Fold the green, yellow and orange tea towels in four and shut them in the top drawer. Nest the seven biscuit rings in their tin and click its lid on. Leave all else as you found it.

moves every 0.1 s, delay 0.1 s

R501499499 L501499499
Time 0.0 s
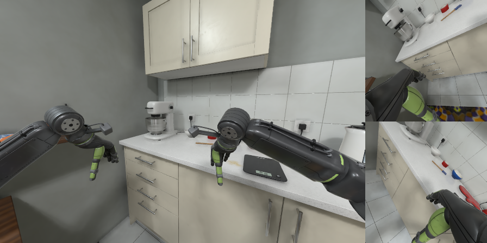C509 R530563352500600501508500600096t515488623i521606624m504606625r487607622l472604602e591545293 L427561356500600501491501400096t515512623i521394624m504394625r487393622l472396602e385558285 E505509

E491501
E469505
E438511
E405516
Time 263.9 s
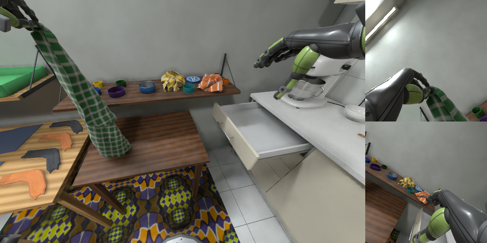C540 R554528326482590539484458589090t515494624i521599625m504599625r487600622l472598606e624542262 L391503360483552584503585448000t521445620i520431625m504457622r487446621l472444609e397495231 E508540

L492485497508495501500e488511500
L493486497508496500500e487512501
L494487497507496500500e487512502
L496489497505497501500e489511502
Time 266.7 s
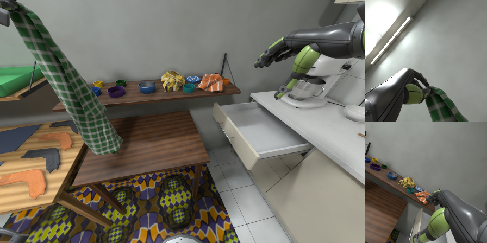C540 R554528325482590539484458589090t515494624i521599625m504599625r487600622l472598606e624542262 L385494359473538589506593463000t521445620i520431625m504457622r487446621l472444609e369544253 E508540

Le500505504
hold
hold
hold
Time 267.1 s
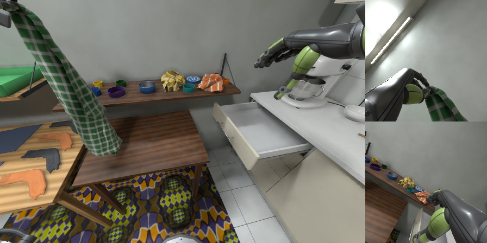C540 R554528325482590539484458589090t515494624i521599625m504599625r487600622l472598606e624542262 L385494359473538589506593463000t521445620i520431625m504457622r487446621l472444609e369546255 E508540

hold
hold
hold
hold
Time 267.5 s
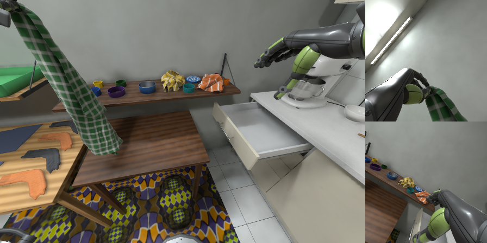C540 R554528325482590539484458589090t515494624i521599625m504599625r487600622l472598606e624542262 L385494359473537589506593463000t521445620i520431625m504457622r487446621l472444609e369546255 E508540

hold
hold
hold
hold
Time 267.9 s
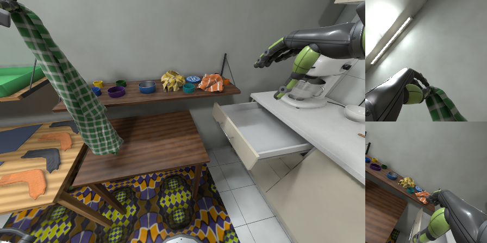C540 R554528325482590539484458589090t515494624i521599625m504599625r487600622l472598606e624542262 L385494359473537589506593463000t521445620i520431625m504457622r487446621l472444609e369546255 E508540

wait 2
E507500
E529500
E561500
E588500
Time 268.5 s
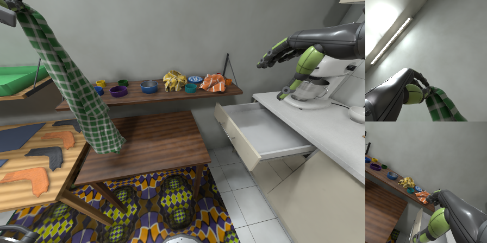C540 R557528324484590540487458590090t515494624i521599625m504599625r487600622l472598606e625542258 L390494362476537590505593463000t521445620i520431625m504457622r487446621l472444609e370546259 E510540

E599500
E589500
L501498498 E560500
hold
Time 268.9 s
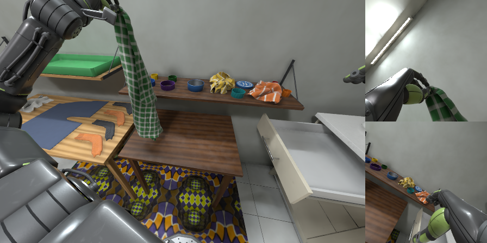C540 R588528295500590543521458588090t515494624i521599625m504599625r487600622l472598606e627542209 L448494394511537592491593464000t521445620i520431625m504457622r487446621l472444609e391546305 E532540

hold
hold
hold
hold
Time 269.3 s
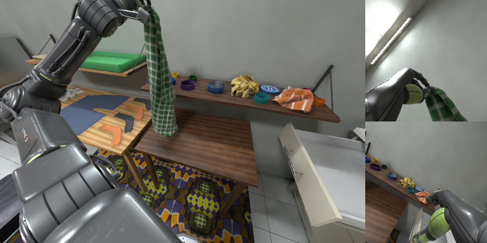C540 R595528285504590543530458586090t515494624i521599625m504599625r487600622l472598606e624542195 L466494398521537590487593465000t521445620i520431625m504457622r487446621l472444609e400546317 E538540

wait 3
L501503497499500500500
L501508495498501500500
L502513494498501499500
L502516493497501499500
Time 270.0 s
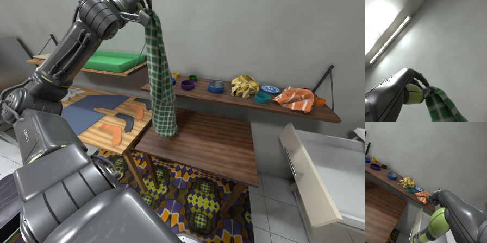C540 R595528285504590543530458586090t515494624i521599625m504599625r487600622l472598606e624542195 L467497397522539589487592463000t521445620i520431625m504457622r487446621l472444609e400547317 E538540

L503519493496501500500
L504520492496501500500
L504519492496501500500
L503517493497501499500
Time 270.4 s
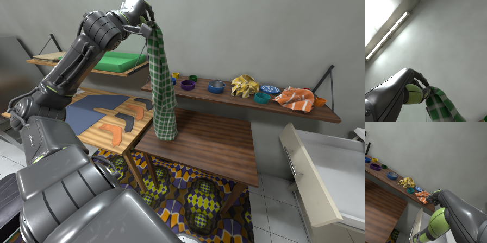C540 R595528285504590543530458586090t515494624i521599625m504599625r487600622l472598606e624542195 L468506395524544587487590458000t521445620i520431625m504457622r487446621l472444609e399553317 E538540

L502514494497501499500
L502510495
L501504496
hold
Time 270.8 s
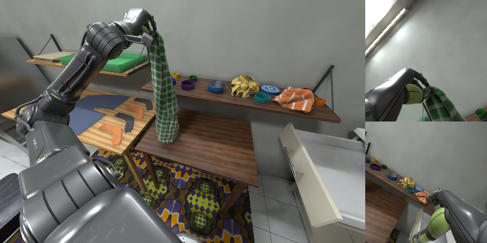C540 R595528285504590543530458586090t515494624i521599625m504599625r487600622l472598606e624542195 L469512393525547585487589455000t521445620i520431625m504457622r487446621l472444609e399558316 E538540

hold
hold
hold
hold
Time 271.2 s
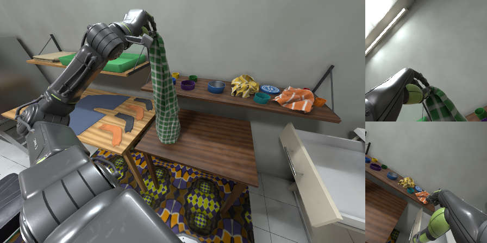C540 R595528285504590543530458586090t515494624i521599625m504599625r487600622l472598606e624542196 L469512393525547585487588455000t521445620i520431625m504457622r487446621l472444609e399559316 E538540

hold
hold
hold
L499498498
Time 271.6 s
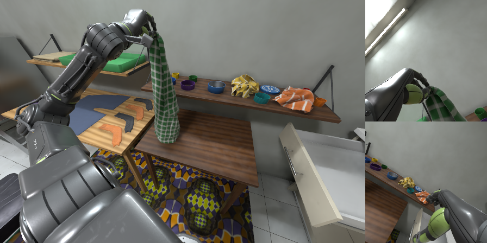C540 R595528285504590543530458586090t515494624i521599625m504599625r487600622l472598606e624542196 L469512393525547585487588455000t521445620i520431625m504457622r487446621l472444609e399559316 E538540

Le502504502
hold
L500498498500500500500e504504504
Le506508506
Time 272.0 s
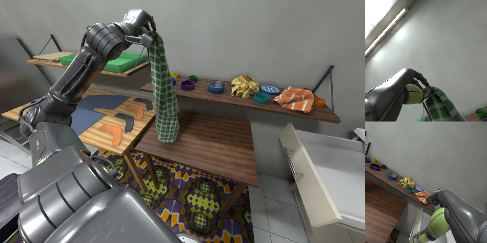C540 R595528285504590543530458586090t515494624i521599625m504599625r487600622l472598606e624542195 L469512393525547585487589455000t521445620i520431625m504457622r487446621l472444609e400560317 E538540

Le507511507
Le509511508
L499499499e511514509
Le516517512
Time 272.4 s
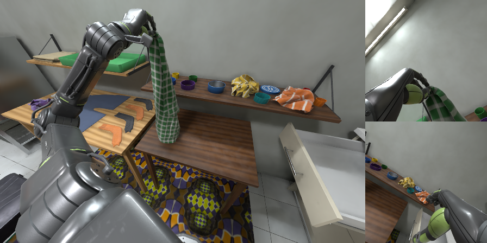C540 R595528285504590543530458586090t515494624i521599625m504599625r487600622l472598606e624542196 L469512393525547585487588455000t521445620i520431625m504457622r487446621l472444609e403564320 E538540

Le520520514
L500498498e523520515
Le526520515
Le529520515
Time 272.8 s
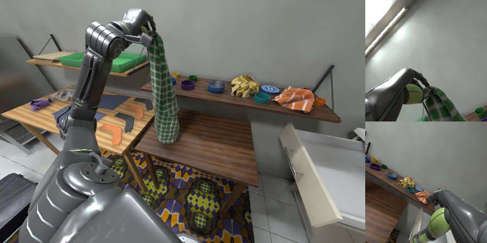C540 R595528285504590543530458586090t515494624i521599625m504599625r487600622l472598606e624541195 L469512393525547585487588455000t521445620i520431625m504457622r487446621l472444609e411572325 E538540

Le523514511
hold
hold
hold
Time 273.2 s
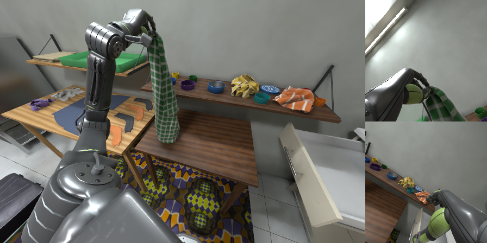C540 R595528285504590543530458586090t515494624i521599625m504599625r487600622l472598606e624542195 L469512393525547584487588455000t521445620i520431625m504457622r487446621l472444609e419578330 E538540

hold
hold
hold
hold
hold
